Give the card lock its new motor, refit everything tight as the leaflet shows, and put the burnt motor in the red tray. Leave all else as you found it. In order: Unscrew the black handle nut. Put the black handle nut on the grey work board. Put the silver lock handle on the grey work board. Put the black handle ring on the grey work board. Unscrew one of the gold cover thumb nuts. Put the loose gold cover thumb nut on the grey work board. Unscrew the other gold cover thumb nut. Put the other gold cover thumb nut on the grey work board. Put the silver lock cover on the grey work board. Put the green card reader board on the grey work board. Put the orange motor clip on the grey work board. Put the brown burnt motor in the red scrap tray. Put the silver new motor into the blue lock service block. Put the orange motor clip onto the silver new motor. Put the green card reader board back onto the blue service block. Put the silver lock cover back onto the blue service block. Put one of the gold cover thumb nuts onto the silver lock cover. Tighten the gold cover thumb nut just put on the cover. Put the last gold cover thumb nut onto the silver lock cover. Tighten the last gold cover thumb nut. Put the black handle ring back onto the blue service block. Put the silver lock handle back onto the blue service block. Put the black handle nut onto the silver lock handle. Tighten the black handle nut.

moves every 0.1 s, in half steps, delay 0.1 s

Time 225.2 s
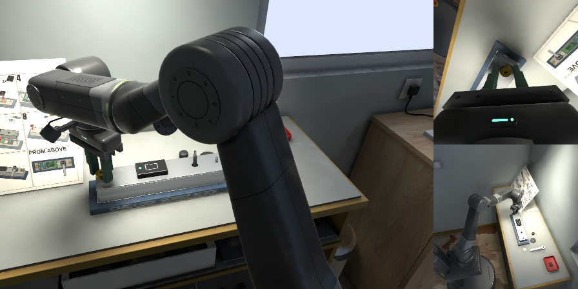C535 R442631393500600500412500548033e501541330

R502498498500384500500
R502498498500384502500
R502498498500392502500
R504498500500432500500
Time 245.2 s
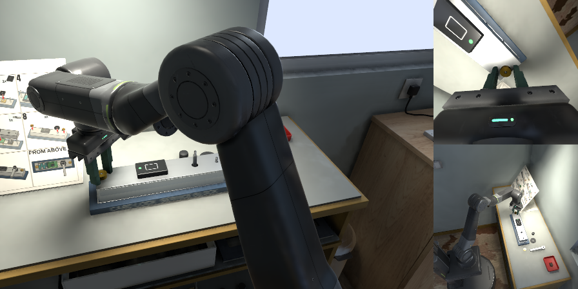C535 R442632393500600500462500407033e501541330

hold
R502498498500492500500
R502498498500450500500
R502498498500406500500
R502498498500388502500
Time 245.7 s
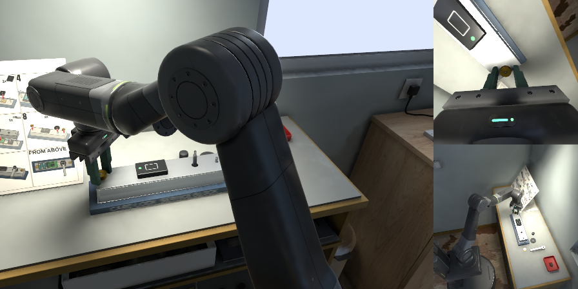C535 R442632393501600500488500401033e501541330

R502498500500384502500
R504496500500384500500
R502498498500384500500
R502498498500384500500
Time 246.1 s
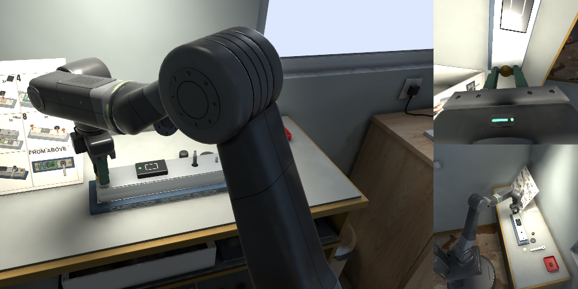C535 R442632393500600500560500420033e501541330

R502498498500384500500
R502498498500384500500
R502498498500384500500
R502498498500384500500
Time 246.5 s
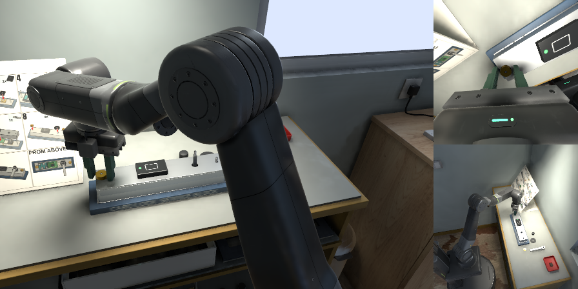C535 R442632393500600500600500497033e501541330

R502498498500384500500
R502498498500382500500
R504498498500382500500
R504498500500384500500
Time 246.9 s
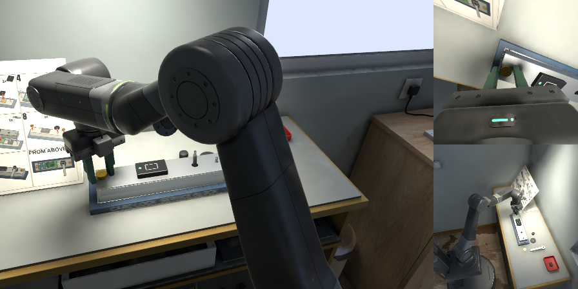C535 R442632393500600500565500576033e501541330

R502498500500384500500
R502498498500384500500
R502498498500384502500
R502498498500384502500
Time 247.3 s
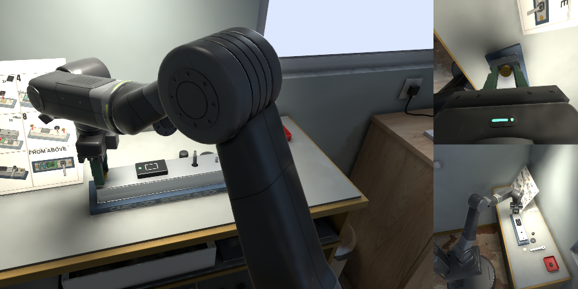C535 R442632393500600500471500596033e501541330

R502498498502384500500
R502498498502384500500
R502496498500384500500
R504498498500384500500
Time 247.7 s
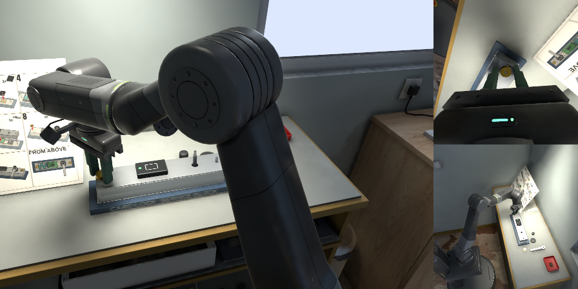C535 R442632393500600500412500548033e501541330

R502498498500384500500
R502498498500384500500
R502498500500392500500
R502498500500432502500
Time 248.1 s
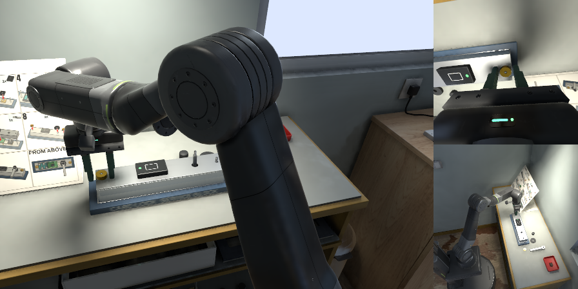C535 R442632393501600500412500453033e501541330

R502498498500476502500
hold
hold
R504498498500502500467
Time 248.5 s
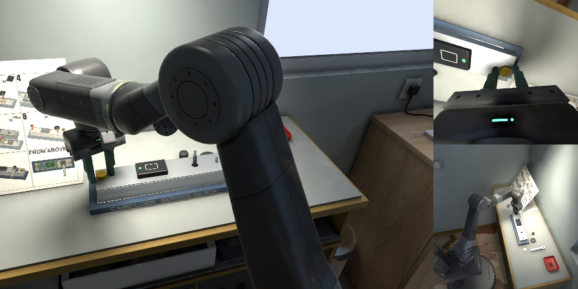C535 R442632393500600500423500436033e501541330

hold
R502498500500500500500
hold
hold
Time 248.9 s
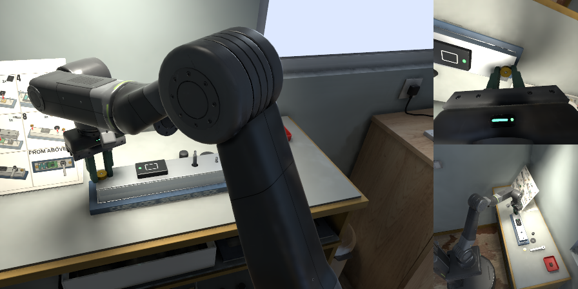C535 R442632393500600500423500436024e501541330

hold
R502498498500508500500
R502498498500544500500
R502498500500582500500
R502498500500598500500
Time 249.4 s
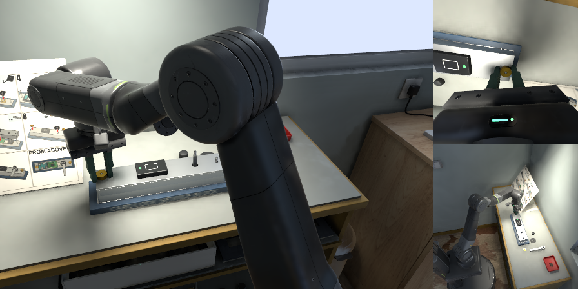C535 R442632393500600500410500456024e501541330

R502498500500600500500
R502498500500602500500
R502498500500602500500
R502498500500602500500
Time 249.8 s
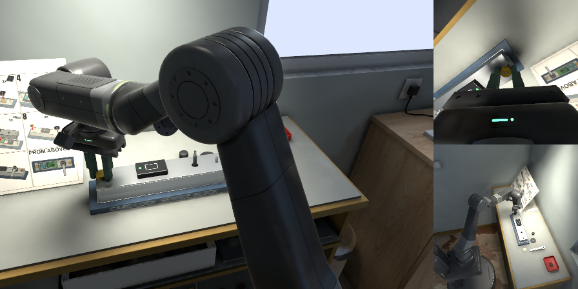C535 R442632393500600500405500531024e501541330

R504498498500602500500
R504498498500602500500
R504498498500600500500
R504498498500584500500
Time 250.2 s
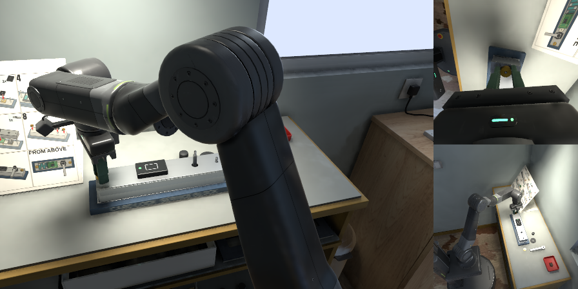C535 R441632393500600500463500593024e501541330

R504498498500568500500
R504498498500562500500
R504498498500556500500
R504498498500542500500
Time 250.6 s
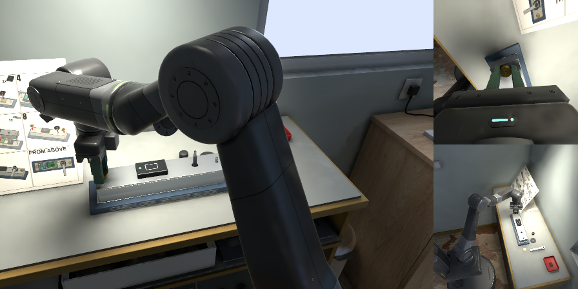C535 R442632393500600500505500600024e501541330

R502498498500528500500
R502498498500522500500
R502498498500520500500
R502498498500520500500
